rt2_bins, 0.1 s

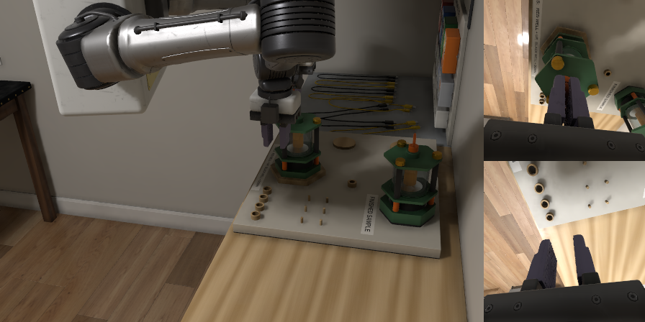R 343 -96 214, 0 0 -100, 95 -31 0, 25. L 393 125 236, 0 0 -100, 97 -23 0, 5. Base. Camera 339 -1117 728, -6 87 -48, 100 4 -6

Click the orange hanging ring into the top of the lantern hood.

0 128 128 128 128 128 128 188 129 119 126 128 128 128 255 128 128 128
